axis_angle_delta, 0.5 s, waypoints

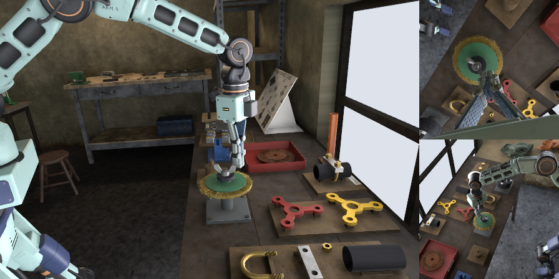R 620 -172 154, 0 1 -100, 85 53 1, 0. Base. Camera 304 -790 471, 34 88 -34, 92 -38 -7

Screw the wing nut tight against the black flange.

position: -1.7 0.5 1.7; rotation: -0.84 -0.17 -0.51 0.2; gripper: 3.5
base: 0.0 0.0 0.0
